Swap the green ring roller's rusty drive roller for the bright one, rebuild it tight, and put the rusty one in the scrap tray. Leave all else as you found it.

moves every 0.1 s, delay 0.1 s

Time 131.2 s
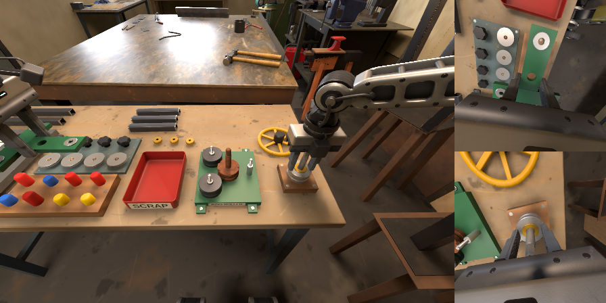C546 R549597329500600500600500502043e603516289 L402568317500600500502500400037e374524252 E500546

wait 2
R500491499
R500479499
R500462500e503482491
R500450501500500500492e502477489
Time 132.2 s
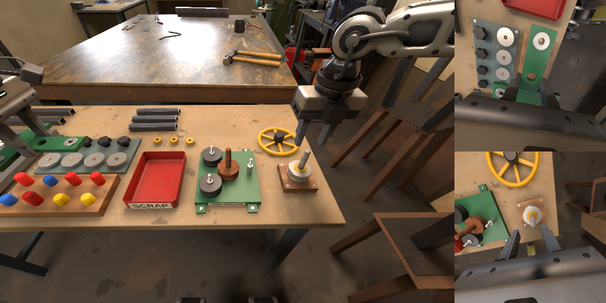C546 R545571329500600500600500502036e601504287 L402568317500600500502500400037e373524252 E500546

R448491502e461487522
R439498502e453490524
R437501502e449495523
R439503502e449499520
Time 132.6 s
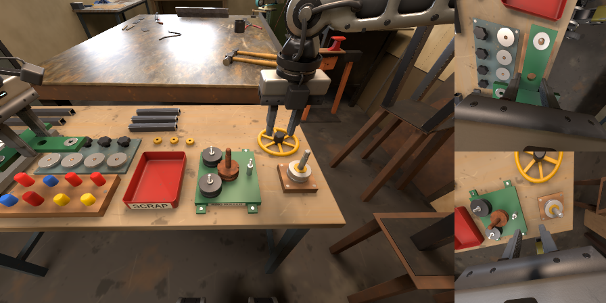C546 R522567329501600499600499502036e581500296 L402568317500600500502500400037e374524252 E500546

R450511501e457505516
R463523501e467511513
R478536501e479517511
R490544501e488520510
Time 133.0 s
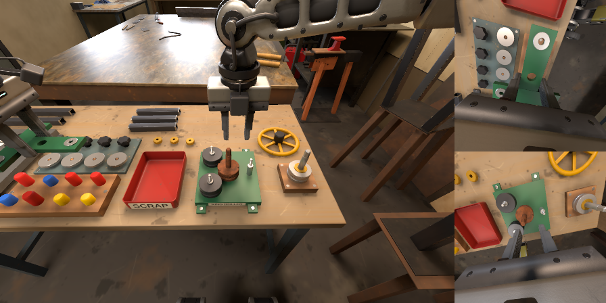C546 R502574330501600499600499502036e565504302 L402568317500600500502500400037e374524252 E500546

R497541500
R499531500
R500519500
R501511500501500500464
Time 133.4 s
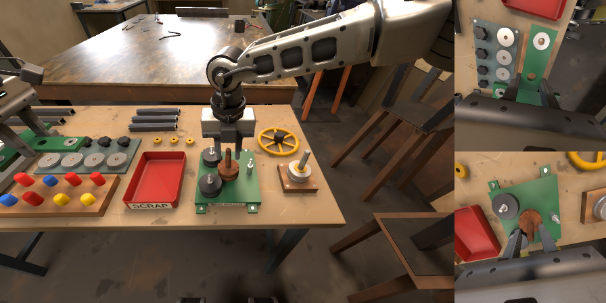C546 R500590330500600499600500502036e563511305 L402568317500600500502500400037e374524252 E500546

R501505500
hold
hold
hold
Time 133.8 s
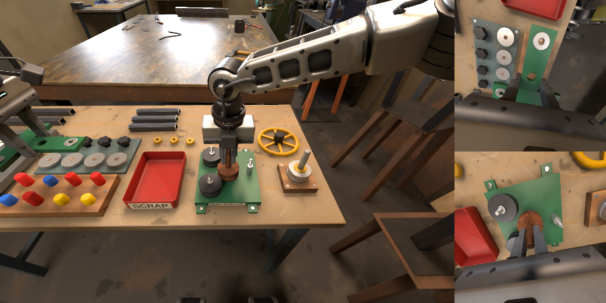C546 R500592330500600500600500502015e563512305 L402568317500600500502500400037e374524252 E500546

hold
R500492500
R500483500
R500471500
R500462499500499501500
R496457499501498502500
